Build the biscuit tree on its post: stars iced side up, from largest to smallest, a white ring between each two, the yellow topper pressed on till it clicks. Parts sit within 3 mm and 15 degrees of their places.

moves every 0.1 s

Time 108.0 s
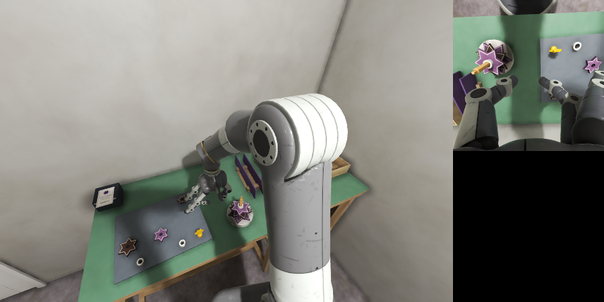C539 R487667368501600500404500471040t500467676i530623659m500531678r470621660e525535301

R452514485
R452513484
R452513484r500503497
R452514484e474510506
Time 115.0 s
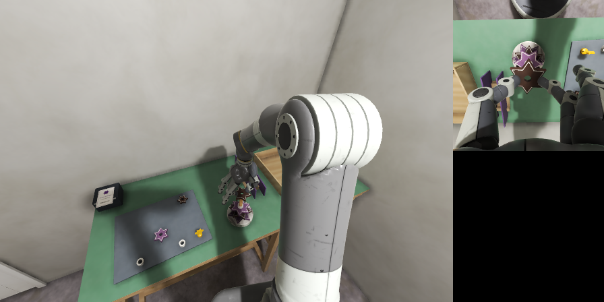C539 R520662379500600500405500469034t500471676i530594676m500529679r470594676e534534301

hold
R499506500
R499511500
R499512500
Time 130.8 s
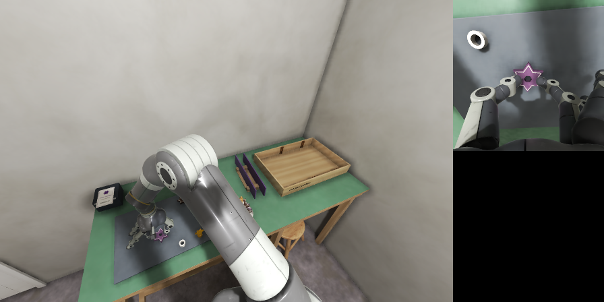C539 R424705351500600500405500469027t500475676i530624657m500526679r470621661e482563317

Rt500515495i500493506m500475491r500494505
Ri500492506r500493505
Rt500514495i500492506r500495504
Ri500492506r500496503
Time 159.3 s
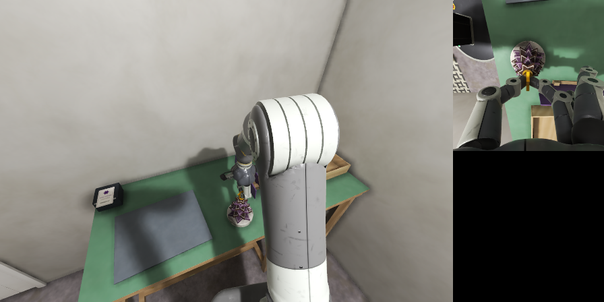C539 R520667380500600500469500595000t500486675i530606672m500509677r470595676e524536303

R500511500r500499500
R500512500
R500511500
hold
R500511500
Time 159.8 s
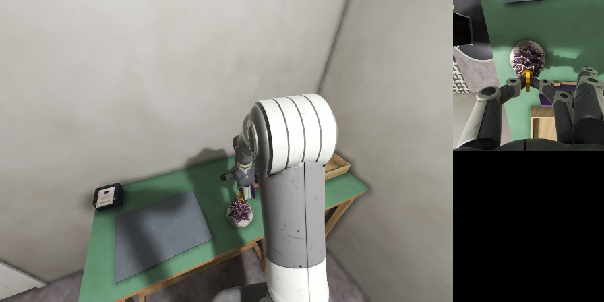C539 R520668380500600501469499595000t500486674i530606672m500509676r470594676e524536304

hold
R500510500t500513495m500480491
R500507500t500511496m500482493
R500503500t500510497m500484494
R500499500t500509497m500485494
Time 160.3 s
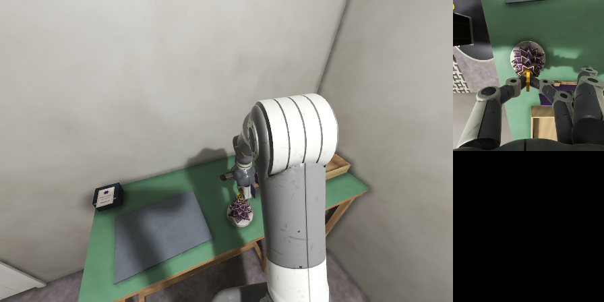C539 R520667380500600500469500595000t500486675i530606672m500509677r470594676e524536303

R500496501m500486495
hold
R500497500m500487494
Rt500509496m500487494
hold
Rt500507497i500502499m500490496
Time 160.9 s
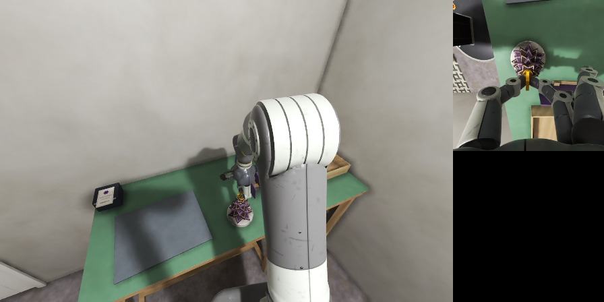C539 R520667379500600500469500595001t500485676i530606672m500509678r470594676e524535302

R501499500t500502499i500501500m500497499
Rt500499500m500501500
R500500500t500498500m500502500
R500499500t500497500m500503500
R500490500t500496500m500504500
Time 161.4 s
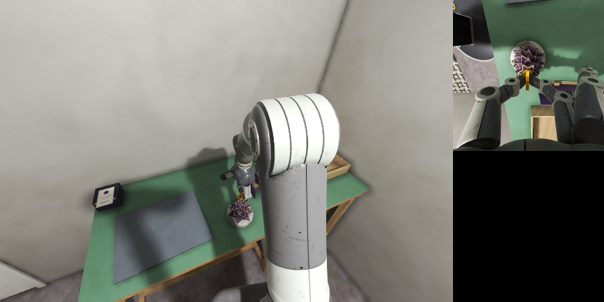C539 R520666379500600500469500595005t500482676i530605672m500511678r470594676e524535302

R500479499t500488500i500509494m500514500r500514493
R501465496t500488500i500507495m500516500r500520489
R502457490i500513490
R504465474i500509493r500518488
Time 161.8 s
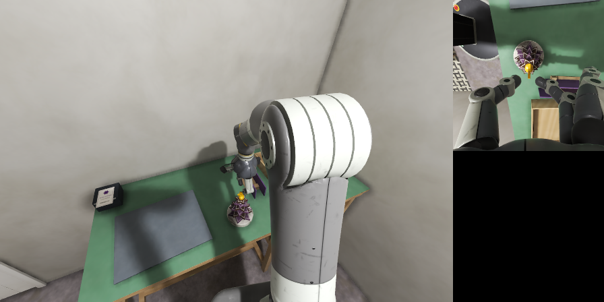C539 R521652378500600501469499595031t500472676i530610669m500526678r470611667e527532293

R506477460
R506487459i500506495r500509493
R505493466i500505496
R502498481i500505496r500502498
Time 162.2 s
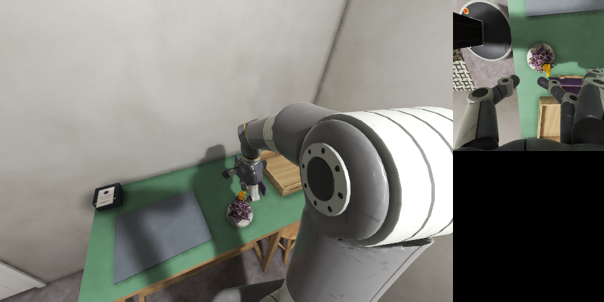C539 R523645361500600501469499595035t500470676i530615665m500528678r470623658e534527275

R501500494
Ri500505496
Ri500505496
Ri500505496r500503497
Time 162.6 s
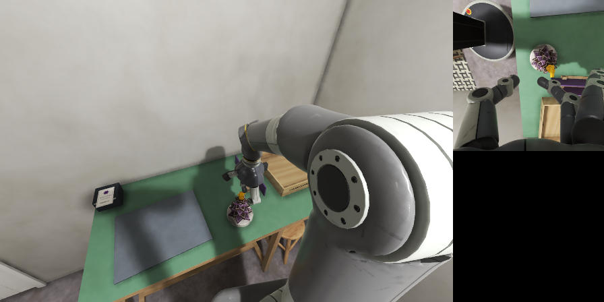C539 R523645360500600500469500595035t500470676i530620662m500528678r470622659e535527274

Ri500505495
hold
hold
hold
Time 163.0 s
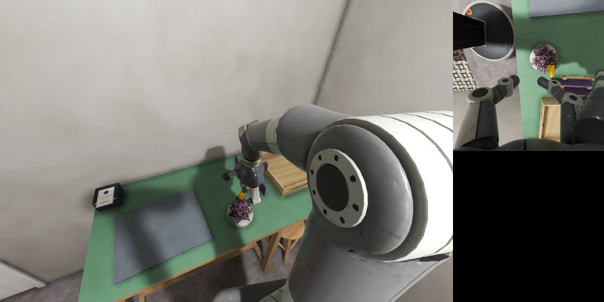C539 R523645360500600500469500595035t500470676i530624657m500528678r470622659e535527274

hold
hold
hold
hold
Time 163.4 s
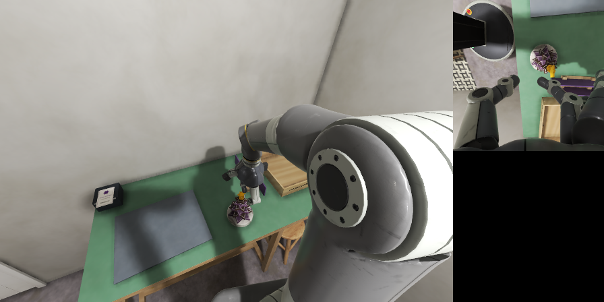C539 R523645360500600500469500595035t500470676i530624657m500528678r470622659e535527274

hold
hold
hold
hold
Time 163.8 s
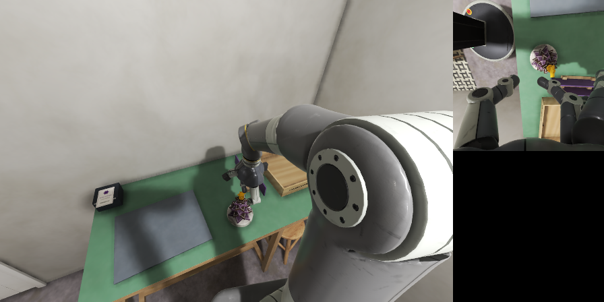C539 R523645360500600500469500595035t500470676i530625657m500528678r470622659e535527274

done
